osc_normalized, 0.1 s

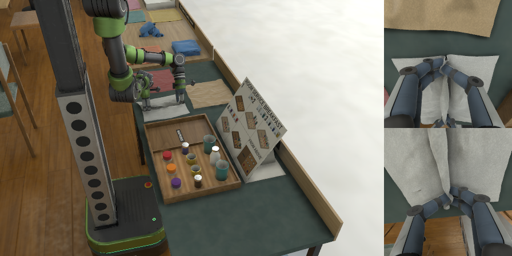R 196 186 15, 1 -2 -100, 1 -100 2, 0, tips 0 -3 141, 12 8 145, -12 7 144. L 388 193 15, 0 2 -100, 1 -100 -2, 0, tips 0 -4 141, 12 -16 144, -12 -14 145. Base. Camera 105 -1379 1135, 17 76 -63, 98 -22 -1

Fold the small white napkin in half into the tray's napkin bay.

[0.001, 0.000, 0.012, 0.000, 0.000, 0.000, 1.00, 0.000, 0.000, 0.000, 0.000, 0.000, 0.000, 0.000, 0.000, 0.000, 0.001, 0.000, 0.018, 0.000, 0.000, 0.000, 1.00, 0.000, 0.000, 0.000, 0.000, 0.000, 0.000, 0.000, 0.000, 0.000, 0.000, 0.000, 0.000]
